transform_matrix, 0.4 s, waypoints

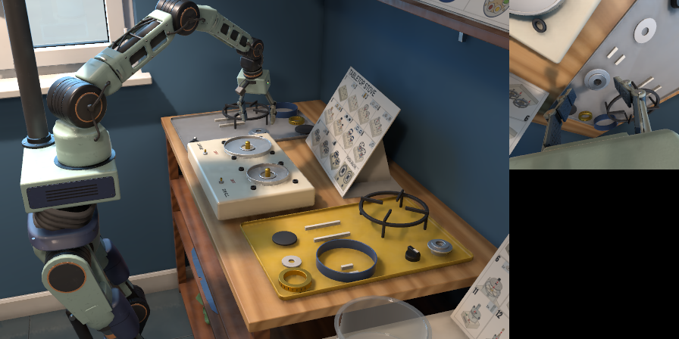R 615 423 924, 17 25 -95, -82 57 0, 88. Base. Camera 47 -1409 1667, 26 86 -44, 96 -29 -1
matrix: -0.538 -0.825 0.172 0.615 -0.786 0.565 0.251 0.423 -0.305 0.000 -0.952 0.924; gripper: 0.088
base: 0.000 0.000 0.000

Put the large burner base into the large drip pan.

matrix: -0.477 -0.861 0.179 0.623 -0.808 0.509 0.297 0.447 -0.346 -0.003 -0.938 0.902
